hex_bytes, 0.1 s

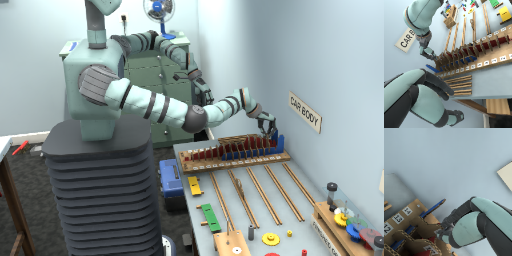R 266 678 1315, 6 100 -1, 98 -6 17, 0, tips 14 32 104, 17 45 106, 4 44 105. L 19 614 1509, 0 100 0, -76 0 65, 30, tips 12 -18 105, 18 -60 106, 4 -61 105. Base. Camera 751, -2 43 90, 100 5 0

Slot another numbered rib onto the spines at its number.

7FF802808800800800FFF800800800800800800800800800800800800800800800A0B800800800800800800800800800800800800
